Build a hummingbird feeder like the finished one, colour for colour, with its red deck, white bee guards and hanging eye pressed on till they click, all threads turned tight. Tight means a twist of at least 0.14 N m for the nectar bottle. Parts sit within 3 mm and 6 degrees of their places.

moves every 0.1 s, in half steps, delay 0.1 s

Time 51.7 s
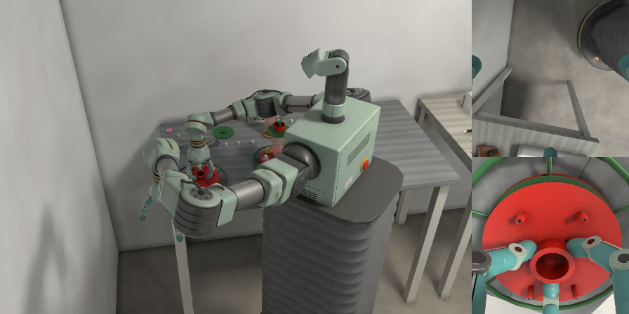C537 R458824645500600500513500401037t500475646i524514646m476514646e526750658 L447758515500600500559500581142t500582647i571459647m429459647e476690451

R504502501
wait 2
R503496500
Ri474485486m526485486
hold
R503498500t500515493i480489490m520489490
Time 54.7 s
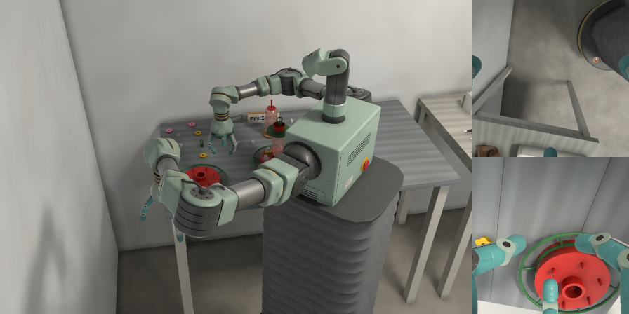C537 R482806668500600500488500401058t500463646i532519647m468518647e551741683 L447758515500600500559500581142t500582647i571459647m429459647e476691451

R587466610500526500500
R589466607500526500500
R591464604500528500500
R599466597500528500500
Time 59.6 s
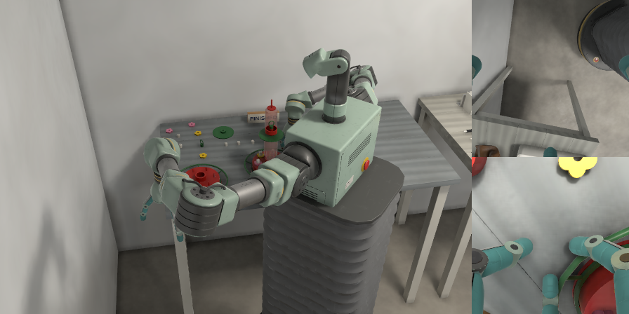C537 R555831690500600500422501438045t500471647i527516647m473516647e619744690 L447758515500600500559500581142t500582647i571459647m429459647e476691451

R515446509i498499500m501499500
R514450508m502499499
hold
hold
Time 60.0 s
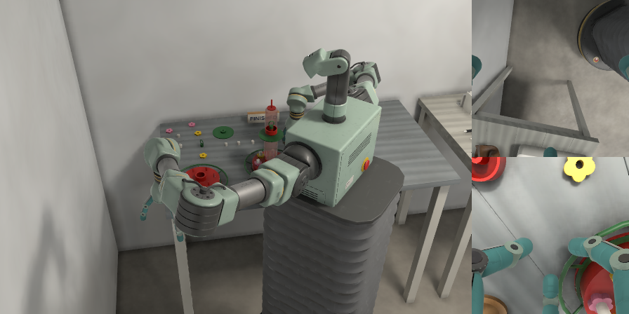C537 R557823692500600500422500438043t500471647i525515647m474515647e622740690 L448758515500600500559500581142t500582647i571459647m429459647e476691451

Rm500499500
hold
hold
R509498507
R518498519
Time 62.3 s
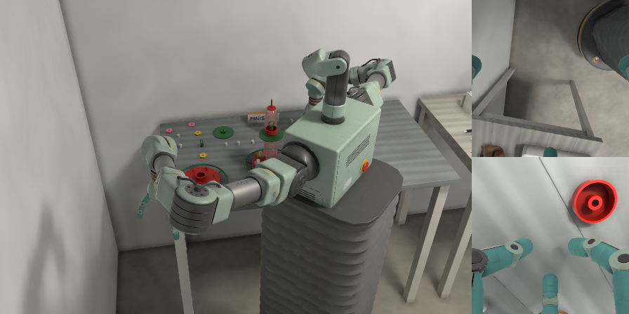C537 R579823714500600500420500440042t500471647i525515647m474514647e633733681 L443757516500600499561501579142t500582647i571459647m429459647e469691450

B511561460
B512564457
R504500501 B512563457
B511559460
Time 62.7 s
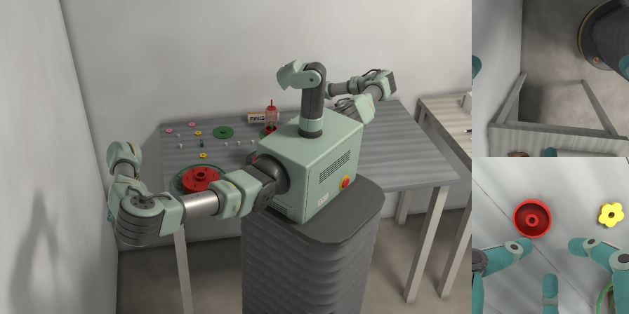C537 R576821695501600500414501449042t500471647i525515647m474514647e628733658 L420758512500600500569500572142t500582647i571459647m429459647e440691445

B510551465
B508542471
B506531479
B503518488
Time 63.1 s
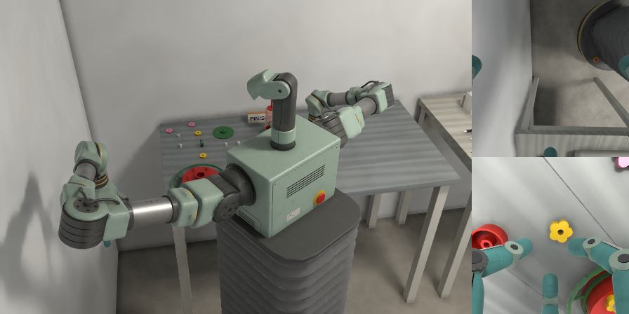C537 R574822679501600500409501458042t500471647i525515647m474514647e622733637 L400758513501600500577500564142t500582647i571459647m429459647e413690445

hold
hold
hold
hold
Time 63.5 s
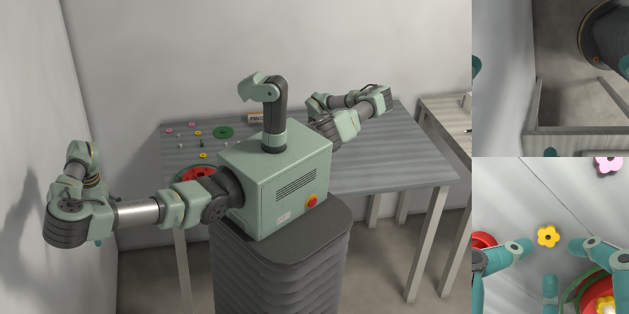C537 R574822676501600500408501460042t500471647i525515647m474514647e621733632 L397758514500600500578500563142t500582647i571459647m429459647e408690445

hold
hold
hold
hold
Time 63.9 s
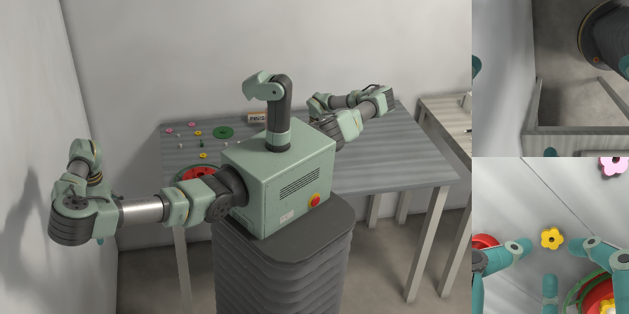C537 R575822677500600500408500460042t500471647i525515647m474514647e621733633 L397758514500600500578500563142t500582647i571459647m429459647e408691445

hold
hold
hold
hold
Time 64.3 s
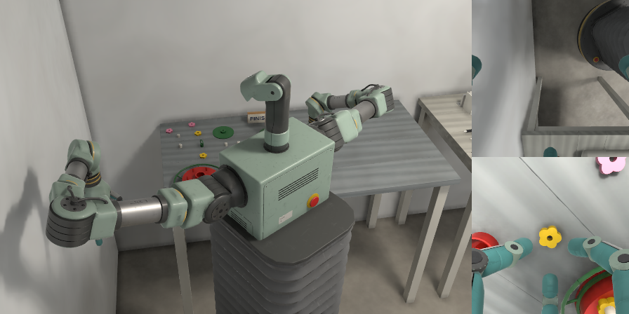C537 R574822676500600500408500460042t500471647i525515647m474514647e621733632 L397758514500600500578500563142t500582647i571459647m429459647e408691445

hold
R500520497
R502542497
R502560497
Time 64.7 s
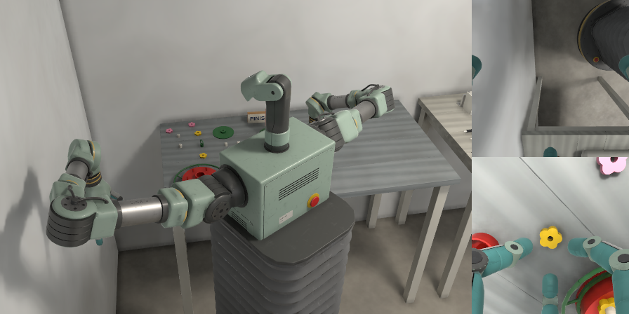C537 R574822677500600500408500460042t500471647i525515647m474514647e621733633 L397758514500600500578500563142t500582647i571459647m429459647e408691445

R504560498
R503544500
R501528498
hold
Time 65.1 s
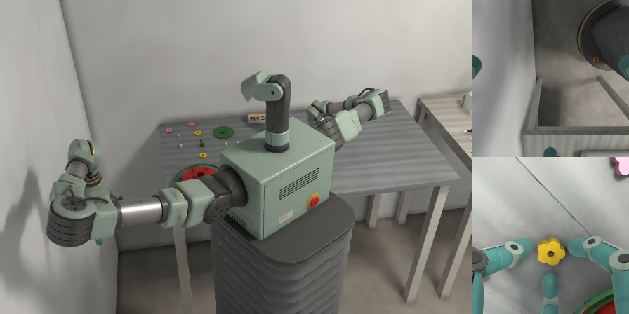C537 R575832676500600500408500460042t500471647i525515647m475514647e618738634 L397758514500600500578500563142t500582647i571459647m429459647e408691445

hold
hold
Ri501500500
R501500498
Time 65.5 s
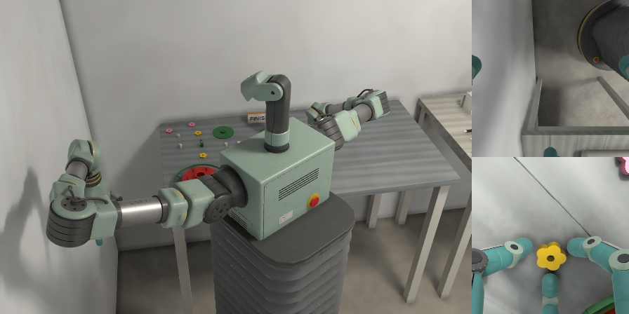C537 R575833676500600500408500460042t500471647i525514647m475514647e618738634 L397758514500600500578500563142t500582647i571459647m429459647e408691445

hold
Rt500506500i496497500m505498500
Ri496498500
Rt500506500i495498500
Rt500506500i495498500m505497500
Rt500506500i496498500
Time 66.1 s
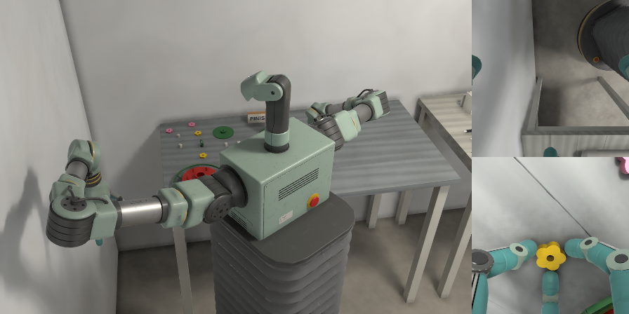C537 R575833676500600500408500460033t500476647i522512647m478513647e618738634 L397758514500600500578500563142t500582647i571459647m429459647e408691445

Rt500506500i496497500m504497500
Rt500502499i499499499m501499499
Rt500504498i495497498m505497498
hold
R501496498
R501490498
R501482496
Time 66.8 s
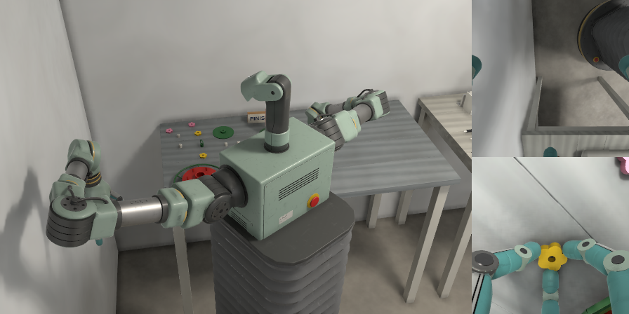C537 R575833676500600500408500460027t500480647i520512647m481511647e618738634 L397758514500600500578500563142t500582647i571459647m429459647e408691445

R499468489500502500500
R494454475
R486446453
R475446428500502500500
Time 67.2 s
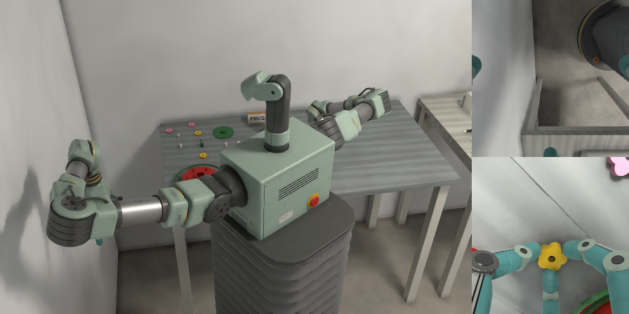C537 R574830675501600500408500460027t500480647i520512647m481511647e619736633 L397758514500600500578500563142t500582647i571459647m429459647e408691445

R464454403500504500500
R453462388500506500500
R440470382
R427474388500504500500
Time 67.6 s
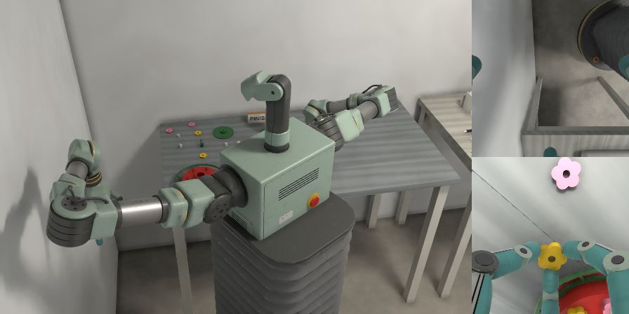C537 R569822662501600500407501462027t500480647i520512647m481511647e624732630 L397758514500600500578500563142t500582647i571459647m429459647e408691445

R413476400499504502500
R399476414499504502500
R387476433499506502500e428546548
R377476450
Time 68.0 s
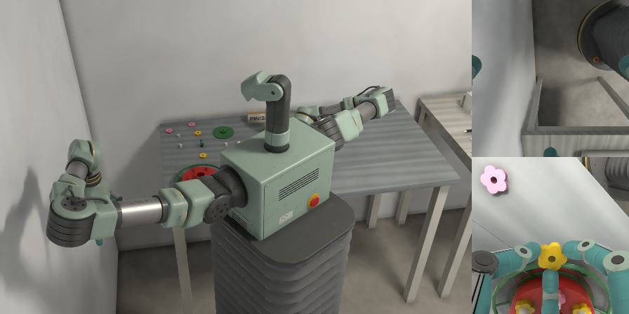C537 R556818645501600500407501464027t500480647i520512647m481511647e621735632 L397758514500600500578500563142t500582647i571459647m429459647e408691445

R371476471500504500500
R367478485500504500500
R365480501500504500500
R365484511500504500500
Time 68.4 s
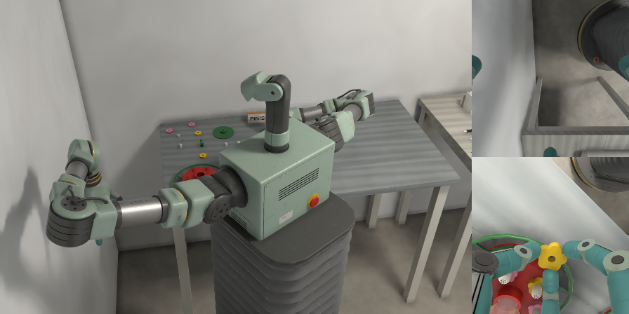C537 R538815639500600500406500466027t500480647i520512647m481511647e604743641 L397758514500600500578500563142t500582647i571459647m429459647e408691445

R366488520500504500500
R366494525500506500500
R367496528
R365498527502506501500
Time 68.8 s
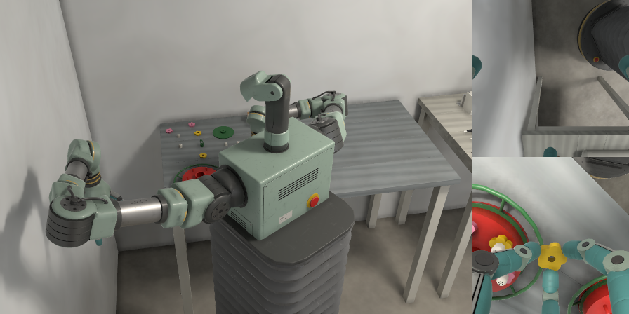C537 R513813642501600500405501469027t500480647i520512647m481511647e583748648 L397758514500600500578500563142t500582647i571459647m429459647e408691445

R366498523
R364498519502504501500
R371498509500504503500
R382496502
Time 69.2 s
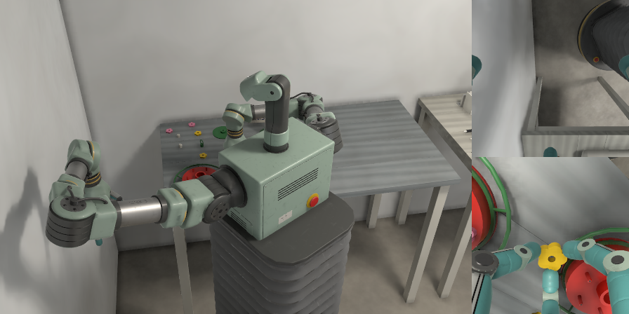C537 R494813645501600500404501472027t500480647i520512647m481511647e561751650 L397758514500600500578500563142t500582647i571459647m429459647e408691445

R404498496502504501500
R431496494
R459498494
hold
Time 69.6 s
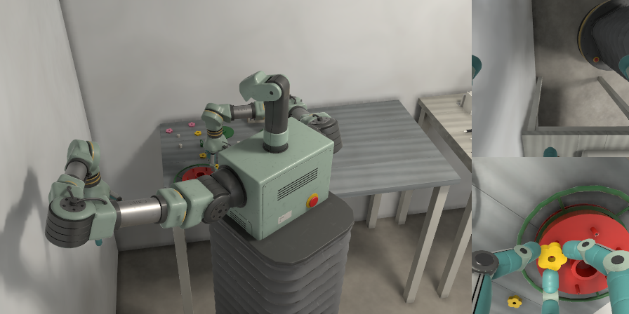C537 R473813646501600500403501474027t500480647i520512647m481511647e544751648 L396758514500600500578500563142t500582647i571459647m429459647e408691445

hold
hold
R503498500
hold
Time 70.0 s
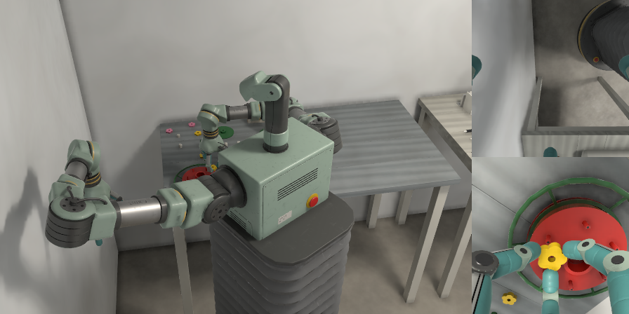C537 R471813645501600501403501474027t500480647i520512647m481511647e541751647 L397758514500600500578500563142t500582647i571459647m429459647e408691445

R503500500
R504508501i496496498m505499498
R506520502
R508530503500498500500
R508532503
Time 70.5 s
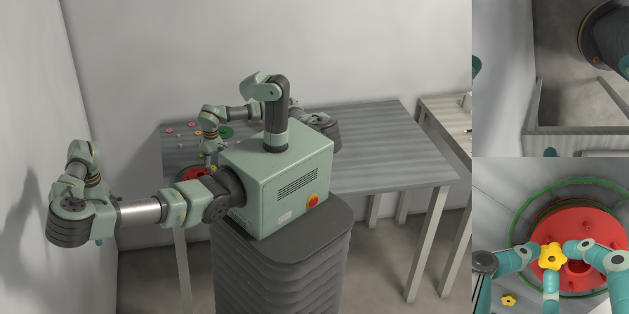C537 R471814645500600501403501474027t500480647i520512647m482511647e541752647 L397758514500600500578500563142t500582647i571459647m429459647e408691445

R506528502i495497498m503497499
R506522502
R504520501
R503518500
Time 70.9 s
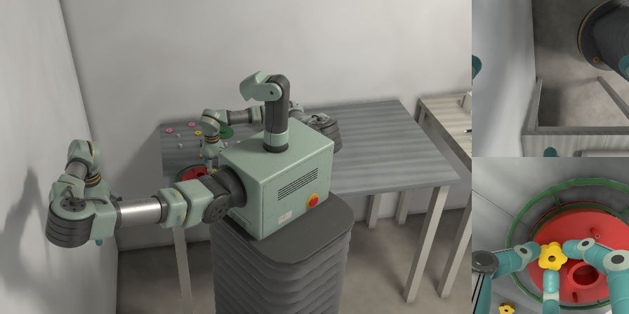C537 R471819646501600501404501473027t500480647i520511647m482512647e542755646 L397758514500600500578500563142t500582647i571459647m429459647e408691445

R503520500
R503520500
R503514500
hold
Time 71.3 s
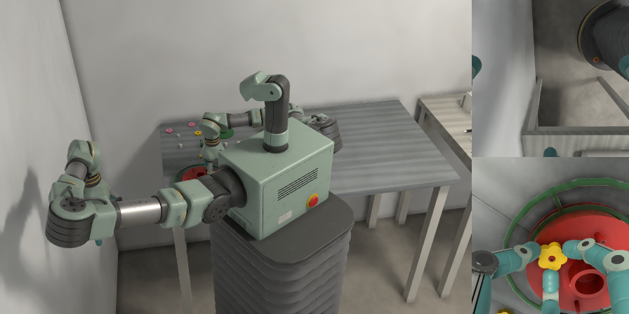C537 R471823646501600501404501473027t500480647i520511647m481511647e541757645 L397758514500600500578500563142t500582647i571459647m429459647e408691445

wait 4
R504498498
hold
Ri494498498m504497498
hold
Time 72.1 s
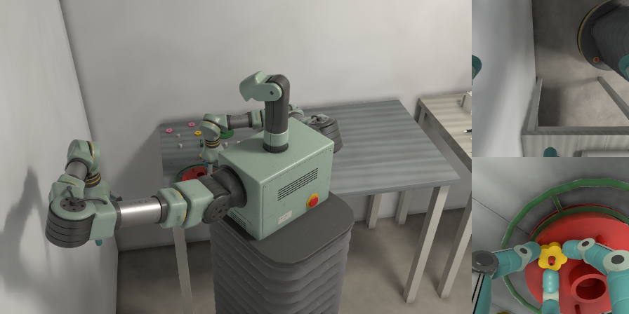C537 R471824646501600501404501473027t500480647i520511647m481511647e541757645 L397758514500600500578500563142t500582647i571459647m429459647e408691445

hold
Rt500502499i498498499m502499499
Rt500499500i501499500m500501500
Rt500498500i502500500m499501500
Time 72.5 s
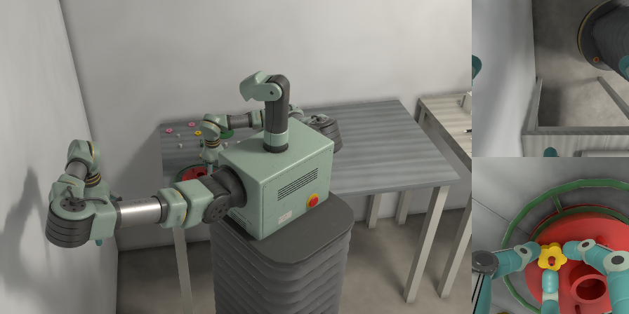C537 R472824646501600501404501473027t500480647i519512647m481511647e542757645 L397758514500600500578500563142t500582647i571459647m429459647e408691445

Rt500497500i503501500m498502500
Rt500496500i503502500m497502500
Rt500495500i503502500m497502500
Ri501501500m498501500
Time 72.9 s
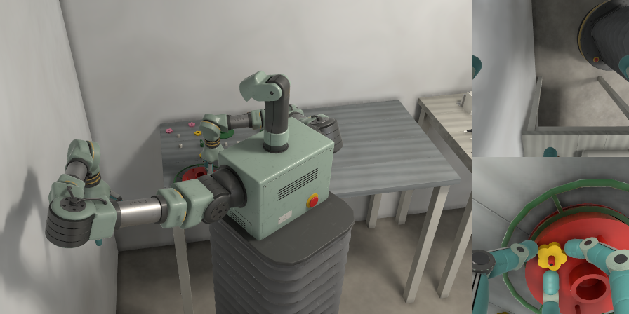C537 R472824646501600501404501473034t500476647i523513647m479513647e542757645 L397758514500600500578500563142t500582647i571459647m429459647e408691445

hold
R503492500
R503482500
R510466497
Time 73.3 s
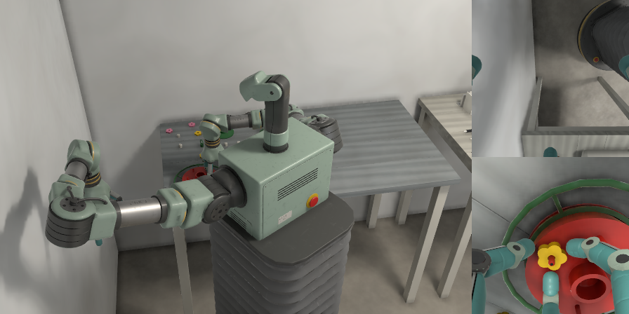C537 R472824646501600501404501473038t500473647i523514647m477514647e542757645 L397758514500600500578500563142t500582647i571459647m429459647e408691445

R522450494500498500500i500499500
R546444490500496500500
R573450484500492500500
R600464479499492502500
